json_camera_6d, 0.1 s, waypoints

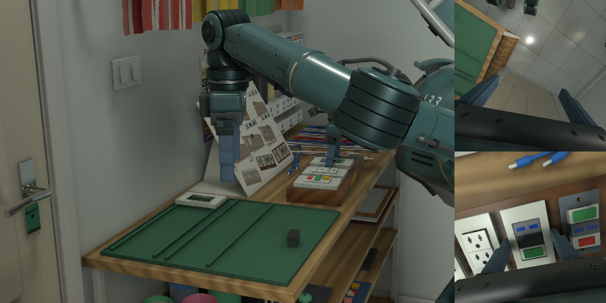R 315 26 1884, -10 95 30, 36 -25 90, 71. L 5 18 1001, 3 97 26, -9 26 -96, 110. Base. Camera 1396, -3 -97 -26
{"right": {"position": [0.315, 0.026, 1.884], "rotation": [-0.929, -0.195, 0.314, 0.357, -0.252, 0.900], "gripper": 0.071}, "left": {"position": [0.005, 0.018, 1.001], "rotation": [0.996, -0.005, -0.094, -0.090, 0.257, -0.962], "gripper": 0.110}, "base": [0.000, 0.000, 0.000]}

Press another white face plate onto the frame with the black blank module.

{"right": {"position": [0.315, 0.030, 1.885], "rotation": [-0.929, -0.196, 0.315, 0.358, -0.252, 0.899], "gripper": 0.061}, "left": {"position": [0.006, 0.019, 1.002], "rotation": [0.996, -0.005, -0.094, -0.090, 0.257, -0.962], "gripper": 0.110}, "base": [0.000, 0.000, 0.000]}
